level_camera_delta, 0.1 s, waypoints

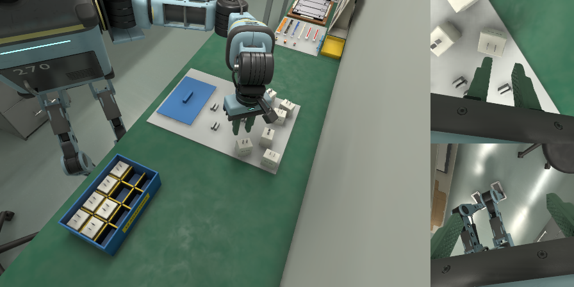R -676 425 374, 0 100 0, -98 0 -18, 110. L 105 557 458, 0 100 0, -95 0 -31, 27. Base. Camera 682, 4 81 59, 100 -5 0

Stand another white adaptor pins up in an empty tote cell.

R500500500500499500500 L515501509500504500500 B500500500
